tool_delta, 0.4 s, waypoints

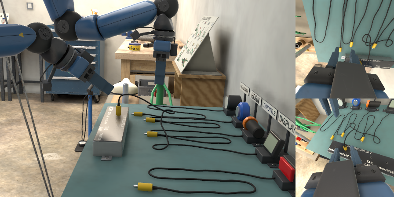R -112 212 939, 70 60 39, 48 0 -87, 36. L 47 209 1065, -3 100 0, -9 0 -100, 36. Base. Camera 1201, 1 25 97, 100 -4 0

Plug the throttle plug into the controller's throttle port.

R534520495490469510500 L500500500 B500500500
